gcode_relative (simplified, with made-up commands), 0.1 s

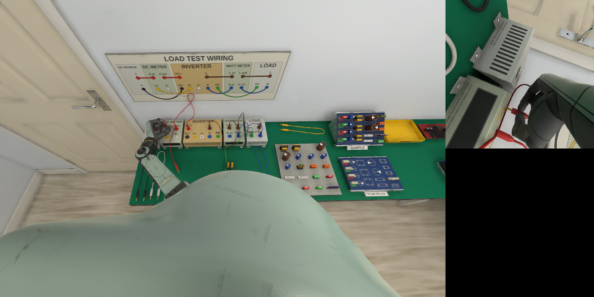R 587 479 89, 87 -39 -31, 42 91 2, 0, tips 22 44 129, 24 67 131, 8 54 75, -14 52 67. Base. Head 15 61. Camera 93 17 902, 46 12 -88, 26 -97 0

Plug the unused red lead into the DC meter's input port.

G91 G1 X-0.1 Y0.1 Z-1.0
